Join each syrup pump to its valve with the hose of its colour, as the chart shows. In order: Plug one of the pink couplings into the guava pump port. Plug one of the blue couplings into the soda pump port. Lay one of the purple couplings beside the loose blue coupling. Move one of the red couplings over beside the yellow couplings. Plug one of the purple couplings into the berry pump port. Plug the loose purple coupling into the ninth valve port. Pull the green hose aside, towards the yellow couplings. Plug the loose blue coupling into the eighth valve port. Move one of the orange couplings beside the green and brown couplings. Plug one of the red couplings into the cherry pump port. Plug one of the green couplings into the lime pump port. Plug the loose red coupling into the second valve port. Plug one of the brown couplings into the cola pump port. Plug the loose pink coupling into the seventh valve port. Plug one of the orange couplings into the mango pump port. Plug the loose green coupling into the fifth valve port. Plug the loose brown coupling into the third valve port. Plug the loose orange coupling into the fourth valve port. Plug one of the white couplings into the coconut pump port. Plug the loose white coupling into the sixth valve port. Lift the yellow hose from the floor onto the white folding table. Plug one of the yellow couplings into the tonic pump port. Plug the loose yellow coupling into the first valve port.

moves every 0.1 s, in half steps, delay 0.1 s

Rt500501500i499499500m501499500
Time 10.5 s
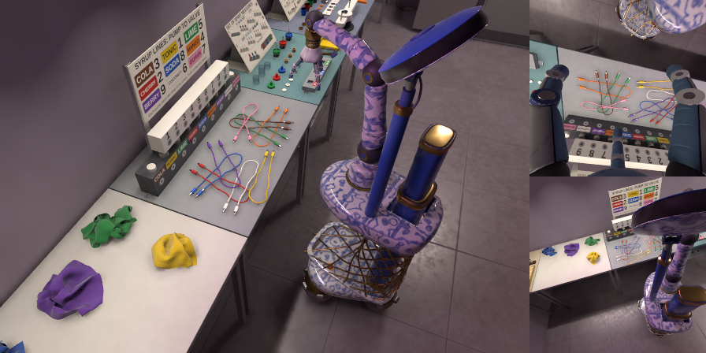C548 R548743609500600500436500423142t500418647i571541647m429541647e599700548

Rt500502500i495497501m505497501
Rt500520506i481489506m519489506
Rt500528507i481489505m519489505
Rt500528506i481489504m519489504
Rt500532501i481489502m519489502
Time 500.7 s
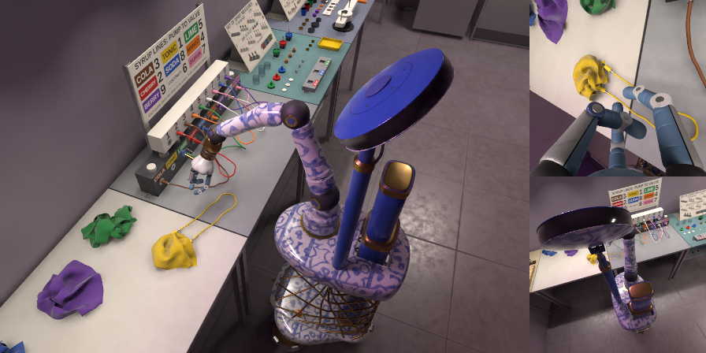C548 R426796495455581462562559552026t500528602i515509647m485508647e525708501

B512531500
B508522500
B504513499
hold
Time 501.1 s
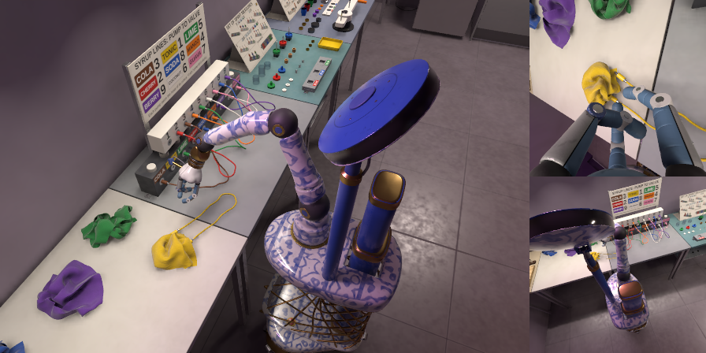C548 R417796486455581462562559552026t500528602i515509647m485508647e515708491

hold
hold
hold
R498510496
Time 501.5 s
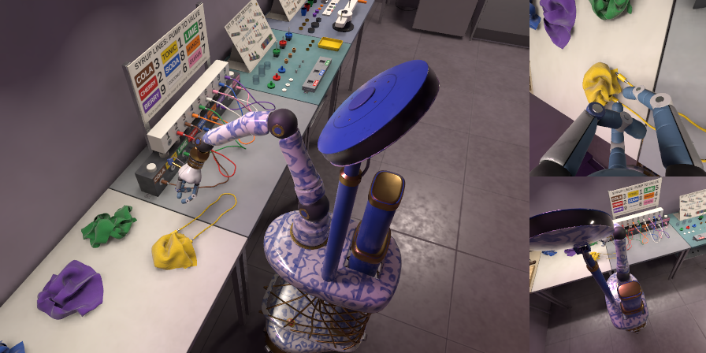C548 R417796486455581462562559552026t500528602i515509647m485508647e515708490

R498524490
R496544480
R495560473
R493570472
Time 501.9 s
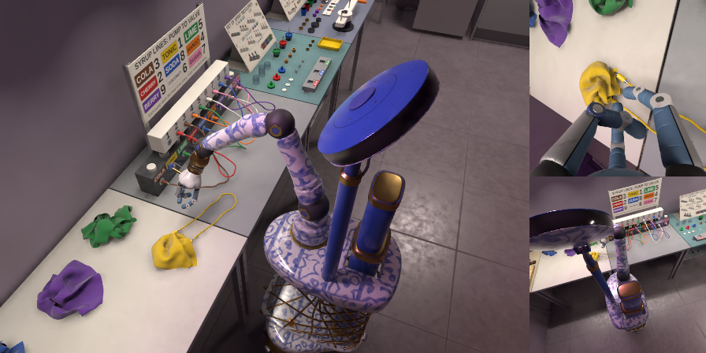C548 R416802484455581462562559552026t500528602i515509647m485508647e513709491

R495576473
R494568478
R494558483
R494546489
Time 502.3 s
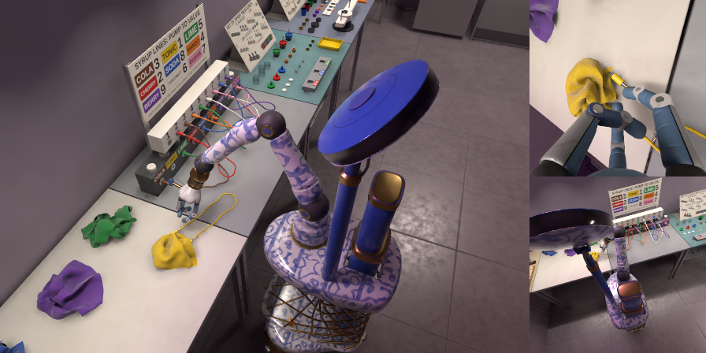C548 R415819478455581462562559552026t500528602i515509647m485508647e504715496

R497536494
R498524496
R499514499
R499508499
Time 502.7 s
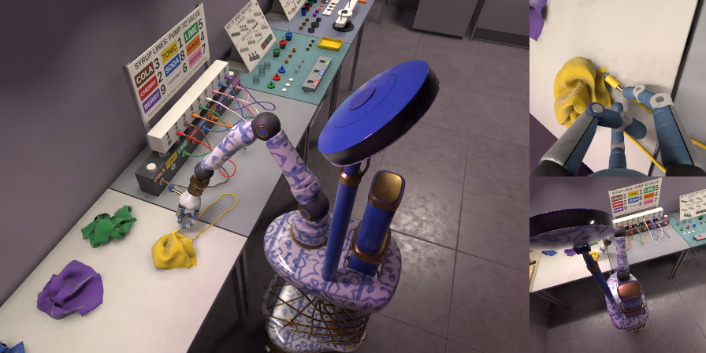C548 R414824477455581462562559552026t500528602i515509647m485508647e502718498

R500502500
hold
hold
R497502497
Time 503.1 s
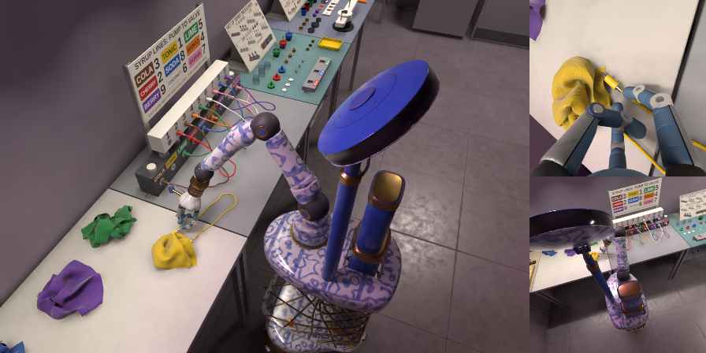C548 R414825477455581462562559552026t500528602i515509647m485508647e501718499

R491508495
R487514491500502500500
R485518486
R488518489
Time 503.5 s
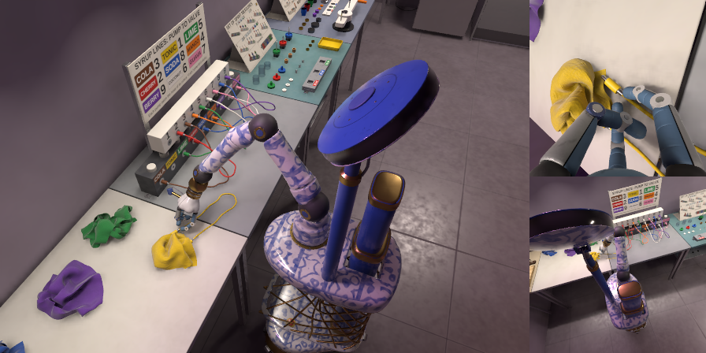C548 R412827475455581462563559551026t500528602i515509647m485508647e499719499

R491518495
R497514497
R499510499
hold
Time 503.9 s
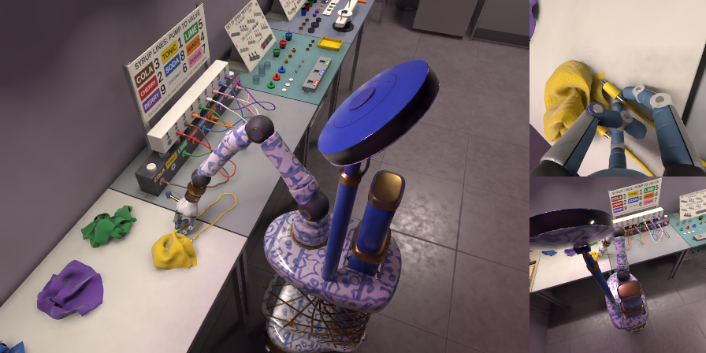C548 R411830474455581463563559551025t500528602i515508646m485508646e496722500

R499504499m500502500
Ri501503501m500504501
Ri501505501m500505501
R500502500i491498500m510498500
Ri486495495m514495495
Ri488495495m511496495
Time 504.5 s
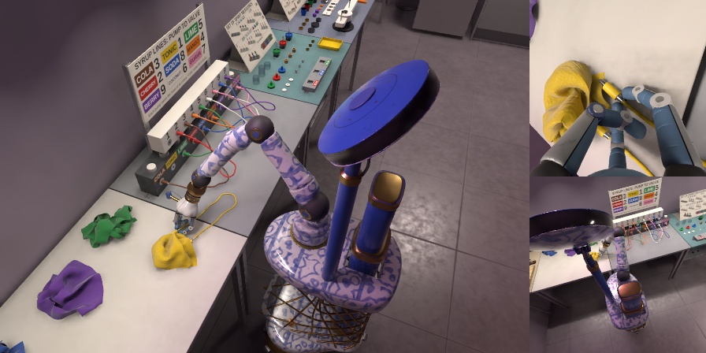C548 R410831474455581463563559551023t500528602i513507646m487507646e496722500

Ri492499497m507499497
Rm507501497
hold
Rt500500498
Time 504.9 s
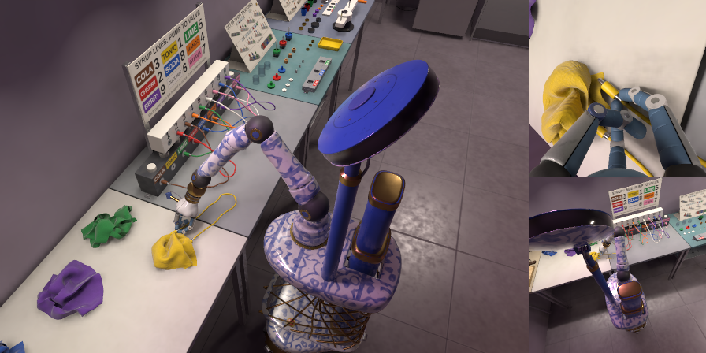C548 R410831474455581463563559551018t500528602i510505646m490505646e496722500

hold
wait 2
R500490500
R501480501501502501500
R506468505501504501500
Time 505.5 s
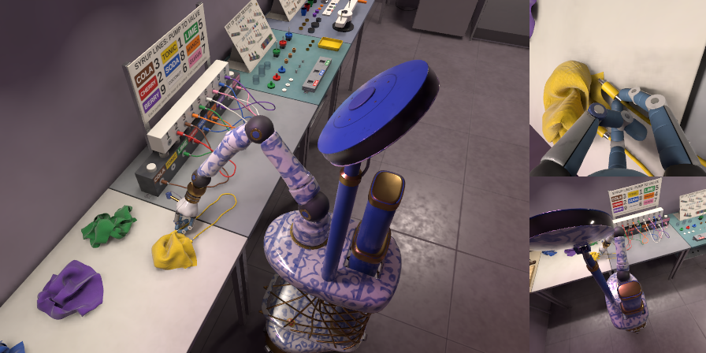C548 R410830474455581463563559551018t500528600i510505646m489506646e496722499

R512460514501506501500
R519454529503510503500
R526456543504516504500
R531462561504526507500
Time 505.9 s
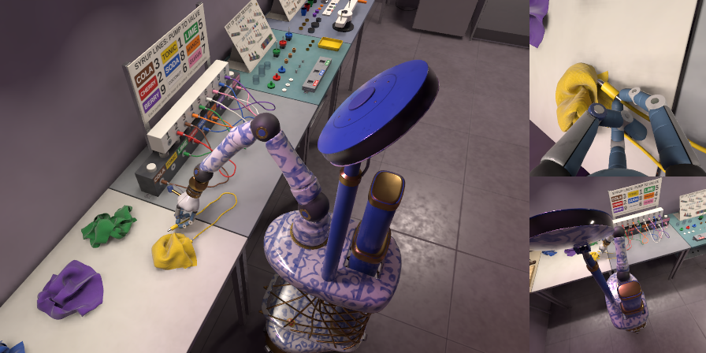C548 R413821479451581467565559549018t500528600i510506646m489506646e505714496

R531470575506536508500
R527476588509544508500
R522482594512548505500
R515484596514552499500
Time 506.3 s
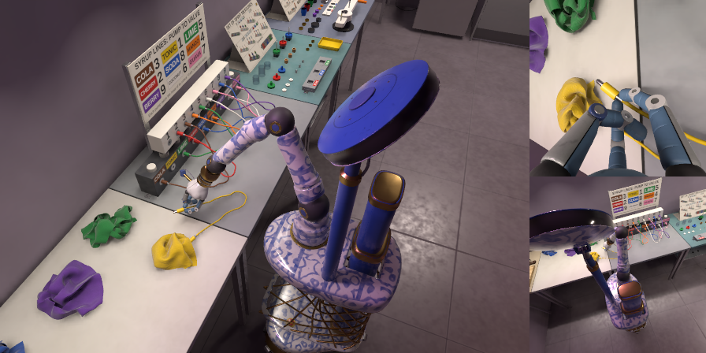C548 R418815493441579483571561535018t500528600i510506646m489506646e514710495

R508480595514554494500
R502476583512548492500
R500472574511542491500
R500476571511540491500
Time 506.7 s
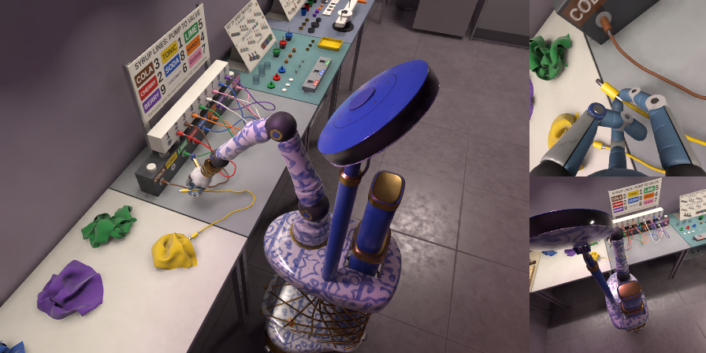C548 R421812513442581511581557513018t500528600i510506646m489506646e513707483

R497484574511540491500
R497498577511540494500
R493512572514536499500
R489526561514528505500
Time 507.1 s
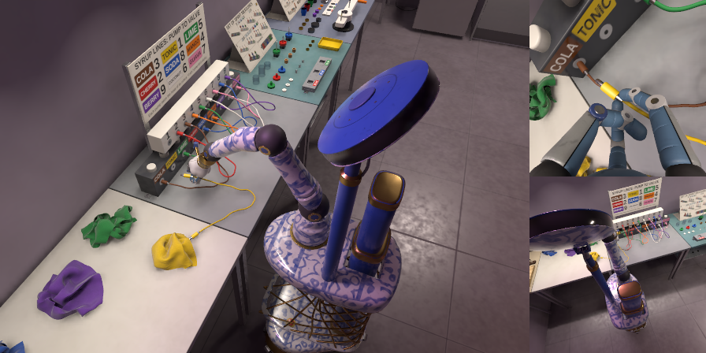C548 R421809529452582530585552492018t500528600i510506646m489506646e504709471

R482540552513520509500
R478546545510514510500
R473538532509510505500
R471526522
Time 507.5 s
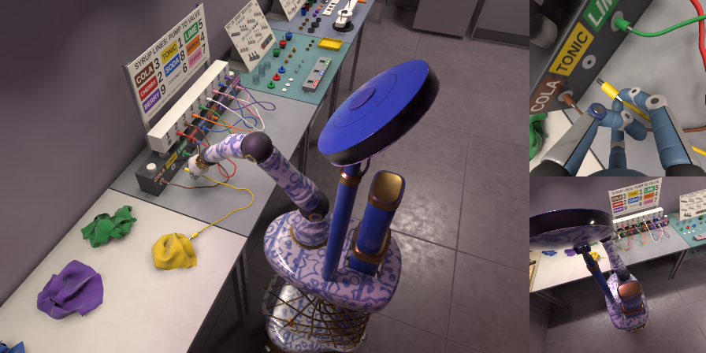C548 R418816541454577544580557483018t500528600i510506646m489506646e493716471

R471514514
R478506512500500500500
R486502506499502499500
R492500503
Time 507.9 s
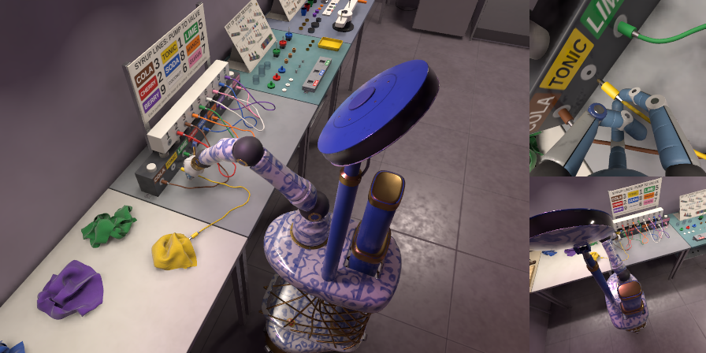C548 R412820545455576547579558482018t500528600i510506646m489506646e486722472

hold
hold
hold
hold
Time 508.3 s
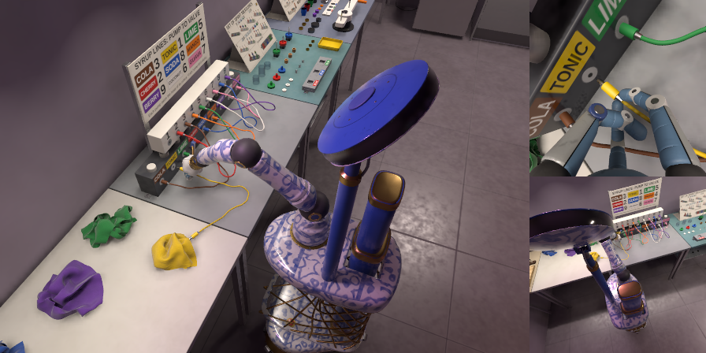C548 R412820545456577547580557481018t500528600i510506646m489506646e486722471

hold
hold
hold
hold
hold
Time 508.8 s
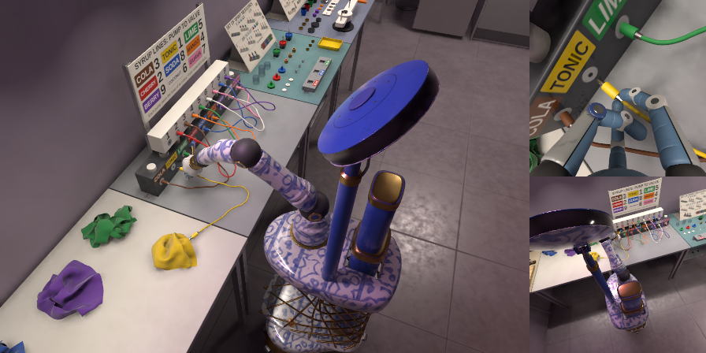C548 R412820545456577547580557481018t500528600i510506646m490506646e486722471

hold
hold
hold
hold
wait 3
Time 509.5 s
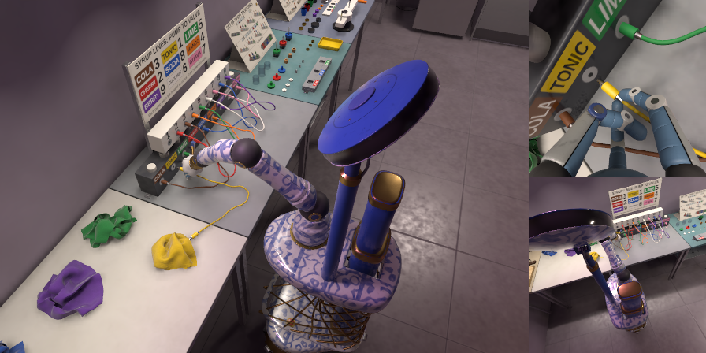C548 R411820545456577547580557481018t500528600i510506646m490506646e486722471

hold
hold
hold
hold
hold
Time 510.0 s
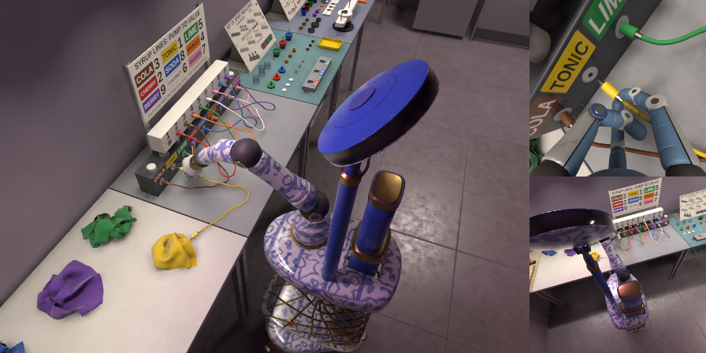C548 R411820545456577547580557481018t500528600i510506646m490506646e486722471

hold
hold
hold
hold
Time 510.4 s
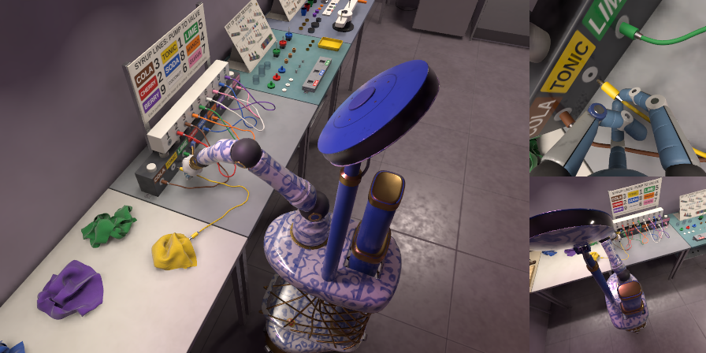C548 R412820545456577547580557481018t500528600i510506646m490506646e486722471

hold
R492502500500500497500
R483502501
R482502502500502497500
R485500502
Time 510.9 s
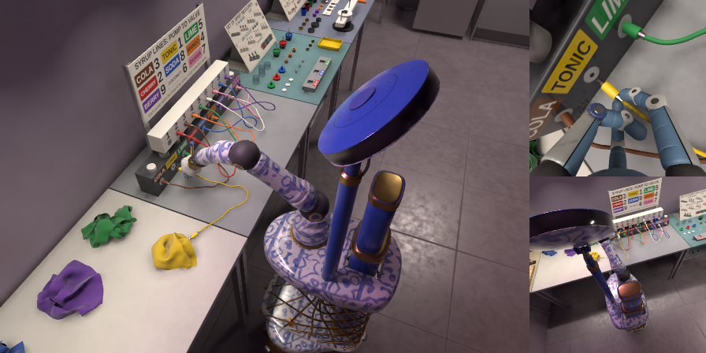C548 R409820545457577546580556481018t500528600i510506646m490506646e483725470

R489502503
R487500505
R489500506e495506506
R490500505e496506507
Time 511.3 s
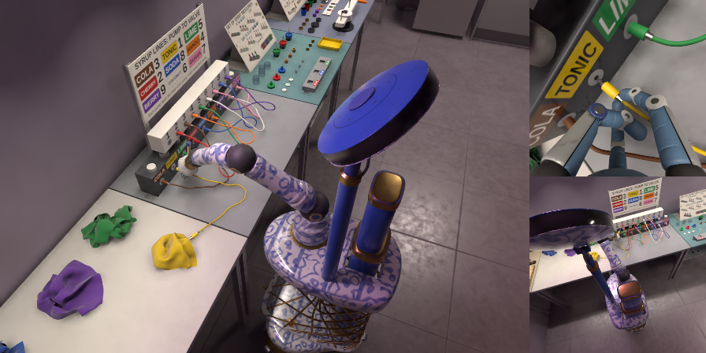C548 R407820546458578547581556480018t500528600i510506646m490506646e481726469

R492498503500500500500e496504504
R492498503
hold
R493500502
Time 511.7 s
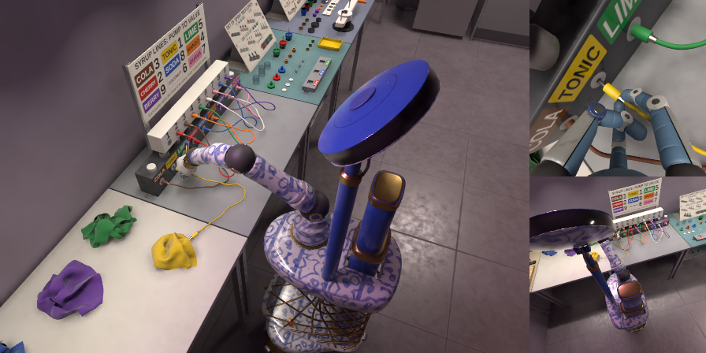C548 R406820547458578547581555480021t500528600i510509647m490509646e481727470

R493498502
R493498502
hold
hold
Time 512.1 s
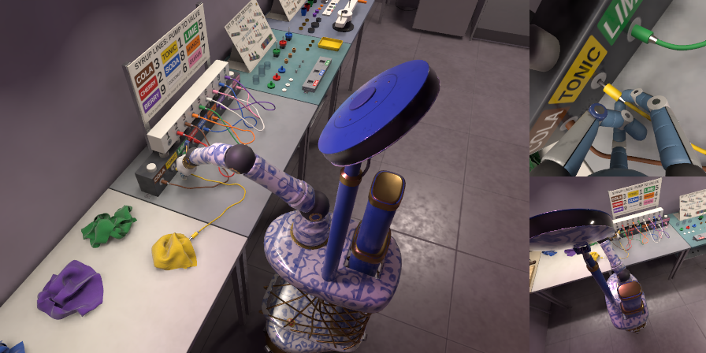C548 R406820547458578547581555480022t500528600i510510647m490510646e481727470

R499498499
R503498497
R506498497
R508500497
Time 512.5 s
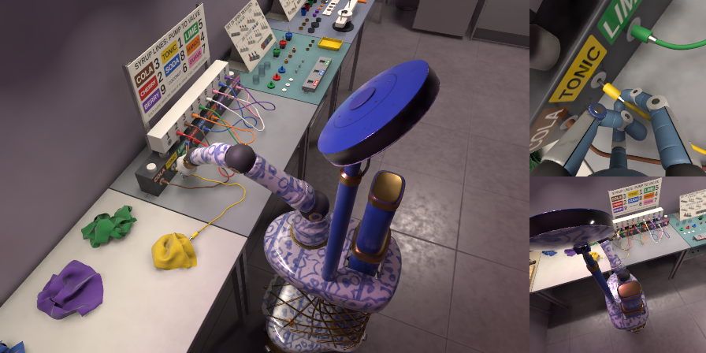C548 R406820546458578547581556480020t500528600i510508647m490508646e481727470

R507500498
hold
hold
hold
R501496501
